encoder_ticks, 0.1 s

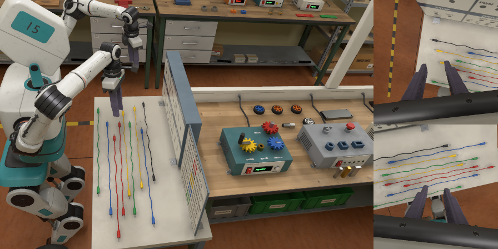R joints 154 20 -118 93 -40 95 -103, 378 -116 327, 9 -12 -99, -34 -94 8, 37. L joints 148 29 -126 80 -51 99 -124, 469 235 327, 9 12 -99, 33 -94 -8, 42. Torso joints 318. Base. Camera 353 -1101 1204, 23 69 -68, 97 -19 13
3806,2278,704,3105,1595,3127,874,37,3736,2375,611,2960,1469,3170,642,42,318,0,0,2048

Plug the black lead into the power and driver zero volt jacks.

3771,2280,687,3135,1527,3101,979,22,3714,2381,603,3013,1418,3129,764,22,319,0,0,2048
